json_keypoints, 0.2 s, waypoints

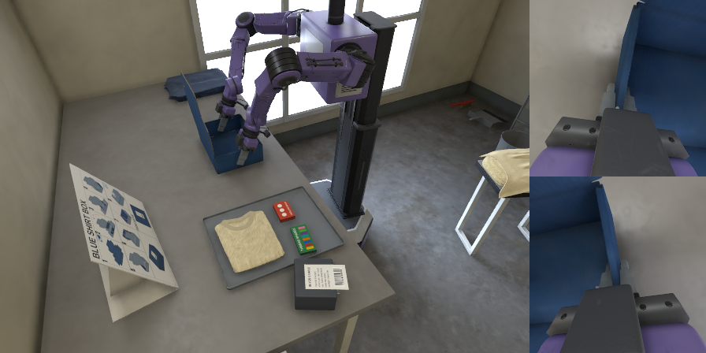R 521 -134 38, 42 7 -90, 16 -99 0, 13. L 478 132 35, 42 6 -91, 16 -99 0, 13. Base. Camera 594 1207 894, -15 -73 -66, -97 24 -5
{"right": {"points": [470.4, -142.1, 146.7, 518.7, -117.8, 38.4, 524.0, -150.0, 38.4]}, "left": {"points": [427.2, 124.4, 144.0, 480.3, 115.8, 35.4, 474.9, 148.5, 35.3]}, "base": [0.0, 0.0, 0.000]}

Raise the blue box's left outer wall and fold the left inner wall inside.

{"right": {"points": [472.3, -142.9, 142.2, 520.5, -125.2, 33.2, 523.8, -145.0, 33.4]}, "left": {"points": [428.6, 122.8, 142.0, 480.0, 121.0, 33.1, 476.8, 140.7, 33.1]}, "base": [0.4, 0.0, 0.000]}
